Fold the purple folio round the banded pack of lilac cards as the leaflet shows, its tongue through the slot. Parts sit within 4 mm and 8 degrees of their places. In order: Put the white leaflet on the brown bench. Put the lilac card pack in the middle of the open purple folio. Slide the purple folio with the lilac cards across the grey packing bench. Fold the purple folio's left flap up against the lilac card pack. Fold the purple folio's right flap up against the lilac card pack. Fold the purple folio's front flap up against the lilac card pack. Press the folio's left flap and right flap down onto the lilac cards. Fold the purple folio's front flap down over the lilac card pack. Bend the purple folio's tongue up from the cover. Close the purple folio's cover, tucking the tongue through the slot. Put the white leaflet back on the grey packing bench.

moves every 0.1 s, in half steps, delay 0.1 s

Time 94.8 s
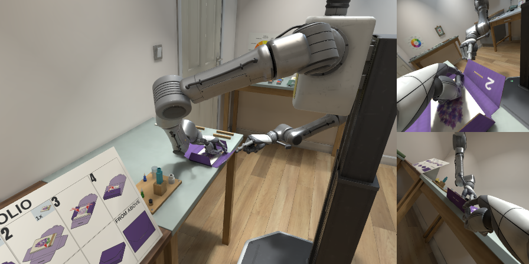C525 R560659522440579483424438479000t527586602i530620631m505543570r489541563e687600545 L522653509526597499435517425000t527414601i531385632m505457569r490459563e483556427

R477538517499488503500 L426480540517500512500i501496499
R472530516499488503500 L423502543518500509500
R473516513499488503500 L442520532516500510500
R481506507 L471530514512500507500i500499499
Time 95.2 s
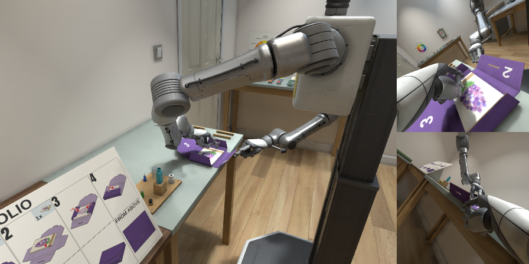C525 R556666525440577478427436474000t527586602i531619631m505543570r489541563e678602556 L509649516518598510434520428000t527414601i531382632m505457569r490459563e483555426

R492500502 L489530501507500505500
R496492497 L498522496
R496482497
R495476498 Li499505502
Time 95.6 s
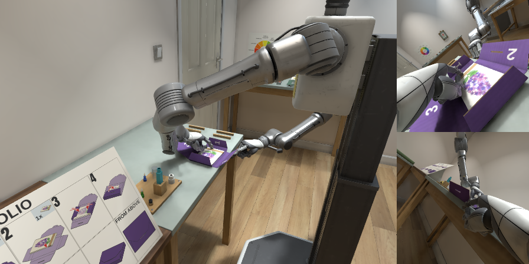C525 R553667526440577476429436472000t527586602i531619631m505543570r489541563e674602560 L504653518515597516433522429000t527414601i532377629m505457569r490459563e485561425

R496474502
R498474501
R498476501 Li499507503
R495478503
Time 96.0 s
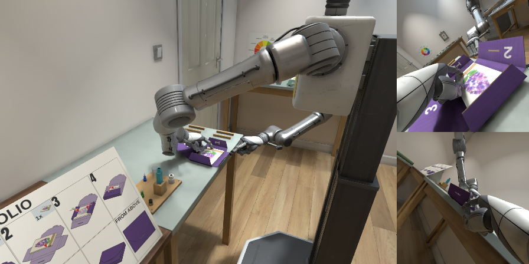C525 R552662526441577476429436471000t527586602i532617632m505543570r489541563e676601561 L504654518516597517433523429000t527414601i532377629m505457569r490459563e486562425

R491482504i499503499 Li499508503
R487484506i498505499 Li500509504
R484488508 Li500510504
R484492508i497506498 Li500510504
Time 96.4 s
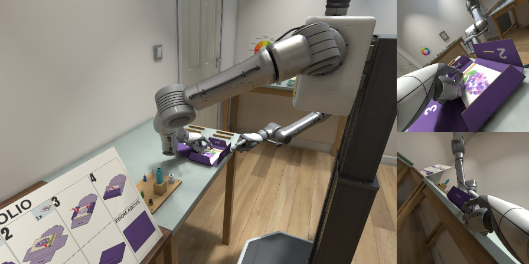C525 R551658527441577476429436471000t527586602i533615632m505543570r489541563e676601562 L504654518516597517433523429000t527414601i530377629m505457569r490459563e486562425

R484498508i497505498 Li500512504
R486502507i497504498
R486504507 Li500513504
R489504505
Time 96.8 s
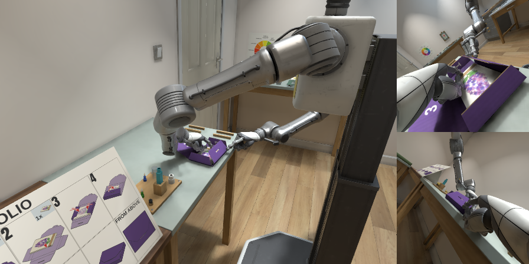C525 R548658529440577476429436471000t527586602i531621630m505543570r489541563e673601564 L504654519516597517434524429000t527414601i531378630m505457569r490459563e486562425

Li500513504
Ri498499501 Li500513505
Ri498498501 Li500514505
Ri498497502
